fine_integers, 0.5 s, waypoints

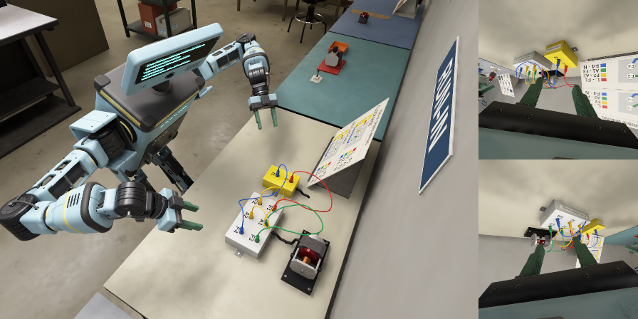R 499 -324 203, 51 51 -69, -71 71 0, 56. L 491 191 190, 55 -55 -63, 71 70 0, 56. Base. Camera 819 -666 929, -32 61 -72, 87 49 2
49875,-32425,20282,-9084,21852,3861,5582,49108,19051,18991,8788,21071,-4160,5639,0,0,0

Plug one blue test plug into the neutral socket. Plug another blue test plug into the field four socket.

done
